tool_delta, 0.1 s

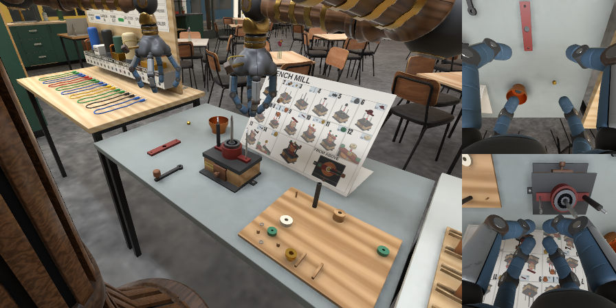R 65 295 758, 0 100 1, -6 -1 100, 24, tips 0 -22 179, 21 0 179, 0 21 179, -21 0 179. L -295 295 1035, 1 100 0, -100 1 -5, 115, tips 0 67 179, 67 0 179, 0 -67 179, -67 0 179. Base. Camera 1343, 0 52 85, 100 0 0

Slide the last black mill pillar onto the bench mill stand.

R460467503501500500500t500500500i500500500m500500500r500500500 L500500500500500500501t500500500i500500500m500500500r500500500 B500500500
